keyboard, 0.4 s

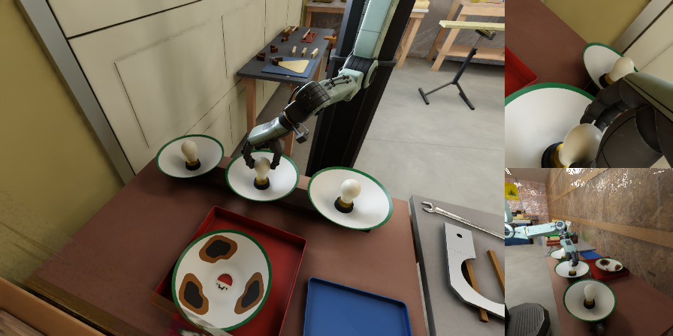R 30 507 559, 0 100 -1, -97 1 23, 48, tips 20 22 148, 31 89 150, 8 89 150, -13 52 68. Base. Camera 1460, 0 69 73, 100 1 0

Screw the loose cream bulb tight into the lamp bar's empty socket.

> s1 e36 x15 thumb -2 -7 1 index 1 3 1 middle 1 3 2
